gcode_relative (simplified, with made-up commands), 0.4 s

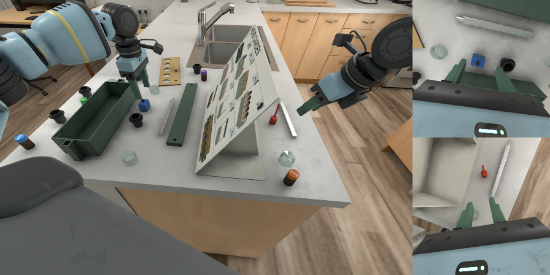R 615 -46 1063, 26 34 -90, 78 -63 -1, 36. L 563 471 1007, 1 -1 -100, -95 -31 0, 66. Base. Head 26 47. Camera 171 35 1344, 61 30 -73, 43 -90 0

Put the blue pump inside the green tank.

T1 G91 G1 X70.1 Y55.6 Z-18.1 A6.5 B-5.1 C1.2 S35.9
T2 G91 G1 X5.5 Y11.8 Z-12.6 A0.0 B0.3 C-1.5 S66.1
